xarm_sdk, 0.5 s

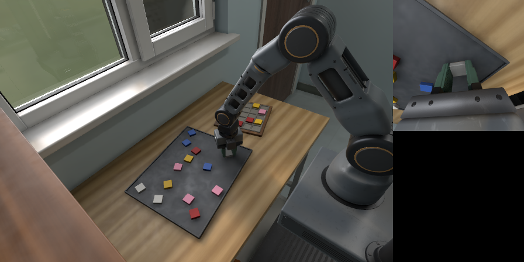R 456 52 27, 0 0 -100, -63 -78 0, 30. Base. Camera 106 545 689, 54 -51 -67, -75 -66 -9
arm.set_servo_cartesian([456.1, 52.2, 26.9, 180.0, 0.2, -39.1])
arm.set_gripper_position(267)
base.move(0.0, 0.0, 0.0)

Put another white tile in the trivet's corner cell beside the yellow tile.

arm.set_servo_cartesian([455.5, 43.2, 54.9, 180.0, 0.1, -42.0])
arm.set_gripper_position(220)
